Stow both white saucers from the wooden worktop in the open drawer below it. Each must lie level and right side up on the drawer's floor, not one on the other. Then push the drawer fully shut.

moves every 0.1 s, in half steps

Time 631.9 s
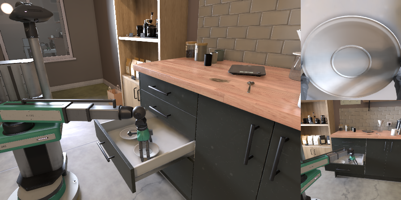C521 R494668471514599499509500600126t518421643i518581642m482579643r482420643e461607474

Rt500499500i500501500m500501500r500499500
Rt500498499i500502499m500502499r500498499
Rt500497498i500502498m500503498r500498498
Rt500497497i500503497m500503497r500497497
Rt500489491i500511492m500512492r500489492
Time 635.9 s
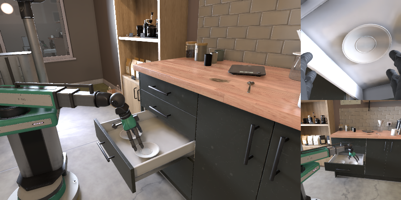C521 R482639456537593504489500599126t518429647i518571647m482571646r482429647e435582459

R443486431502474484500t500504500i500488500m500487500r500512500
R440488425503472486500t500504500i500489500m500489500r500511500
R438490424502472490500t500509500i500490500m500496500r500504500
R438494424501470493500t500510500i500495500m500495500r500504500
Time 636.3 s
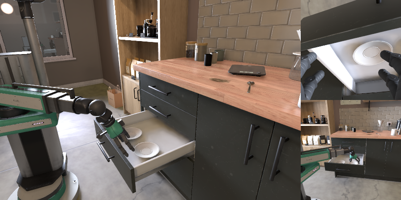C521 R469636441545588515469500595104t518436647i518556647m482558647r482443647e418582441

R441494427500472496500t500509500i500497500m500495500r500504500
R450496437501476497500t500504500m500499500r500501500
R459500450501480497500i500491501m500492501r500508501
R473502466500486500500i500499500m500498500r500502500
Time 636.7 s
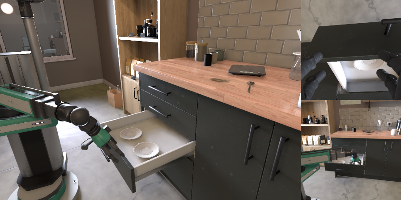C521 R457635427544586524452500587092t518444647i518552647m482554647r482446647e409582425

R483502479498492501500t500502500i500496500m500495500r500504500
R492500490t500510500i500489500m500487500r500513500
Rt500502500i500503500m500502500r500498500
hold
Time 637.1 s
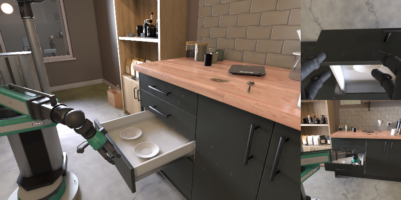C521 R455635424543587525448501586079t518450647i518545647m482545647r482455647e407582422

Ri500508499r500492499
R502502499
R502510499e501510497
R500524500e501526497
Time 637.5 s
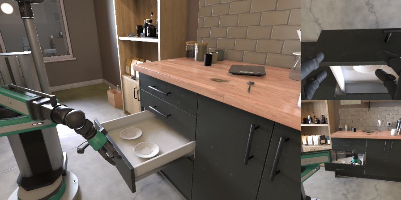C521 R455636424543587525448501586090t518447647i518553646m482552647r482447647e408582422

R500540500e502536499
R500552500e504544500
R500556500e505544502
R500554500e504544500
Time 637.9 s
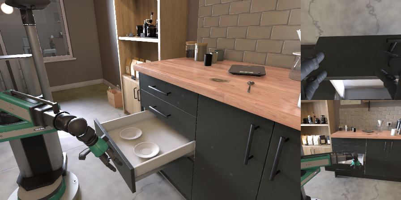C521 R455644424542587525449501586090t518447647i518553646m482553647r482447646e408592422

R500550500e502542499
R500540500e496542495
R500524500e496528495
hold
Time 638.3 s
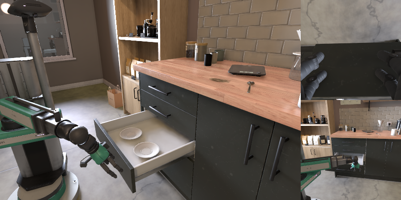C521 R455654424543587525449501586090t518447647i518553646m482553647r482447646e407600422

hold
hold
hold
R503500503
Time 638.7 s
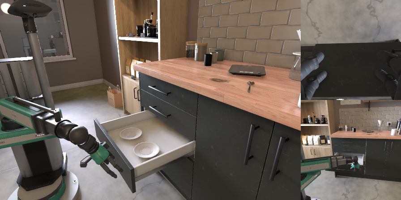C521 R455653424543587525449501586090t518447647i518553646m482553647r482447646e407600422

R509500507503500501500
R520500511
R530500515
R541500524
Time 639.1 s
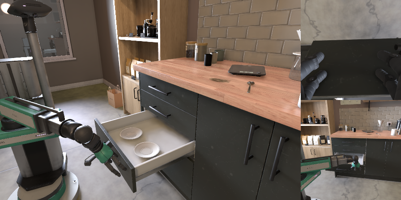C521 R460653427542587526448499586090t518447647i518553646m482553647r482447646e411600423

R553498532
R564498538
R572498543501500497500
R579498549
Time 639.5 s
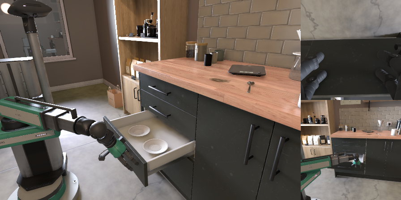C521 R474653436543586527448500585090t518447647i518553646m482553647r482447646e423600429

R582498550m500500499
R584498551
R584498549
R584498549
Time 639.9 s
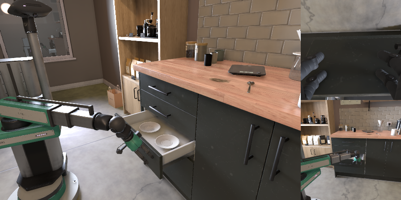C521 R493653447543586527448500586090t518447647i518553646m482553646r482447646e440600438

R583498552501500497500
R583498552m500500501
R584498549
R584498549
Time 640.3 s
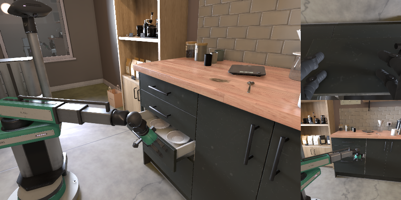C521 R511653458544586527448500585090t518447647i518553646m482554647r482447646e458600447

R582498550502500499500
R578498547
R573498545
R564498538
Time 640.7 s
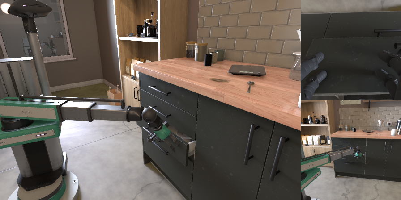C521 R528653469544585528448499585090t518447647i518553646m482553647r482447646e475600455

R553498532501500497500
R541498526
R533498521
R522500512
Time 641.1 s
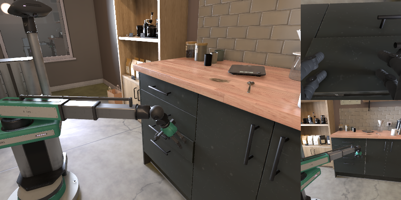C521 R537652474545585528448499585090t518447647i518553646m482553647r482447646e484600460

R513500505
R505500502
hold
hold
R494500496t500496499i500504500m500504499r500496500
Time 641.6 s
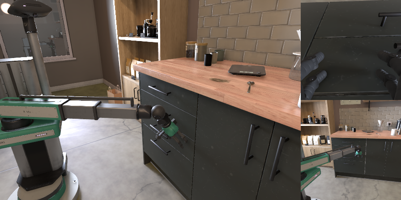C521 R538652474545585528448500585090t518447647i518553646m482553647r482447646e486600461

R486500493t500487499i500513500m500513499r500488500
R474500485t500479500i500518501m500519500r500482501
R462500477t500484500i500518499m500517499r500483499
R448500470i500510499r500490499
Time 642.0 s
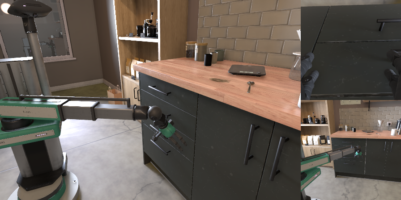C521 R533652471545585528448500585126t518427647i518571647m482571646r482429647e480600458

R442500466t500497499
R447500468t500499500m500502500
R456500473
R471500482
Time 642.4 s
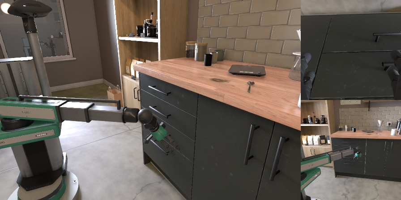C521 R521652464545585528448500585126t518425646i518575646m482575646r482425646e469600452

R483500490
R493502494
hold
R500500500
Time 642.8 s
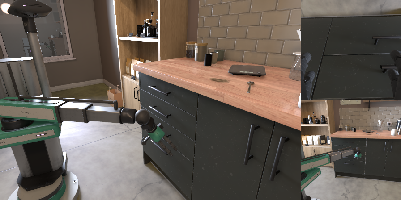C521 R519652463545585528448500585126t518425647i518575646m482575646r482425646e467600451

hold
hold
hold
hold
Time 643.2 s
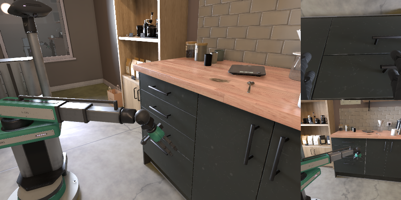C521 R519652463545585528448500585126t518425647i518575646m482575646r482425646e467600451

hold
hold
hold
hold
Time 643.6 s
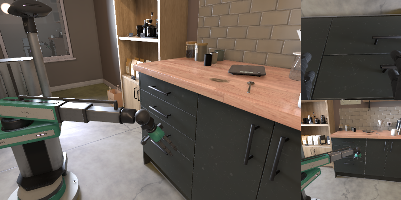C521 R519652463545585528448500585126t518425647i518575646m482575646r482425646e467600451

done
